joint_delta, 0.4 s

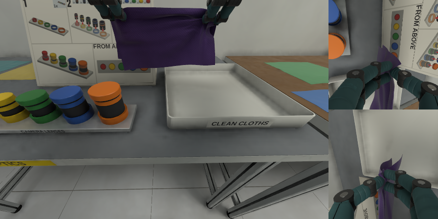R joints 95 54 -58 121 70 -98 -96, 484 -95 200, 43 1 -90, -90 -1 -43, 0, tips 0 -7 143, 12 9 146, -12 7 144. L joints 99 56 -64 123 -108 94 88, 474 95 197, 43 0 -90, 90 0 43, 0, tips 0 20 143, 12 7 143, -12 7 143. Torso joints 446. Base. Head 0 40. Camera 190 0 196, 77 0 -64, 0 -100 0

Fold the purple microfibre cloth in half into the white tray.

R501499500501500499502500t500509496i500490496m500493497 L500501501502500500501500t500493498i500504498m500504498 B499446503
